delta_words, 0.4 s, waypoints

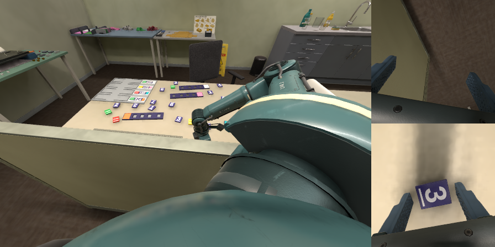R 104 569 417, 23 97 5, 20 0 -98, 67. L -514 226 68, 0 100 0, -68 0 -73, 110. Base. Head -47 44. Camera 592, 0 70 72, 100 0 0

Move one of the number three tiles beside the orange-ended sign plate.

R down 4 tipaway 0 L right 0 B500500500 E501500
